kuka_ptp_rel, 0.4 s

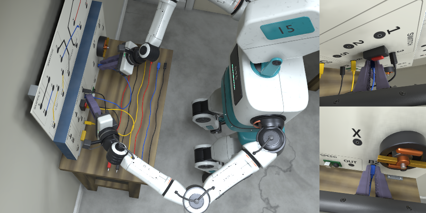R joints 108 24 -125 101 -130 62 -75, 631 -147 111, 72 -13 -69, -17 -98 0, 12. L joints 71 38 -71 74 -49 35 -162, 666 44 209, 43 -86 -28, -6 -34 94, 12. Torso joints 326. Camera 503 537 1464, -7 -35 -93, -100 1 7

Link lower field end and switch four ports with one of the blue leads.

R: PTP_REL {A1 0.32, A2 0.45, A3 -0.03, A4 1.22, A5 -0.25, A6 0.51, A7 0.53}
R: GRIP(26.8)
L: PTP_REL {A1 -0.04, A2 0.87, A3 -0.14, A4 1.37, A5 -0.23, A6 -0.42, A7 0.60}
L: GRIP(26.8)
